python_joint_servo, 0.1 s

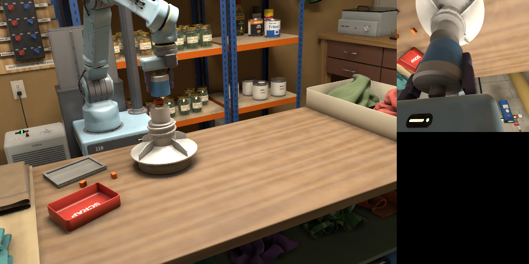R joints -5 23 15 88 -30 82 -2, 550 139 249, 1 1 -100, 0 100 1, 57. Torso joints 448. Base. Camera 1591 -224 521, -86 37 -37, 42 91 -6
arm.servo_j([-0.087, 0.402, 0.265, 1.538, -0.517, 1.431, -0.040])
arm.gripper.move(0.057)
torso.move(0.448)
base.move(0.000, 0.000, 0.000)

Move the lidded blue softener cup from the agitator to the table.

arm.servo_j([-0.168, 0.412, 0.277, 1.531, -0.526, 1.431, 0.052])
arm.gripper.move(0.046)
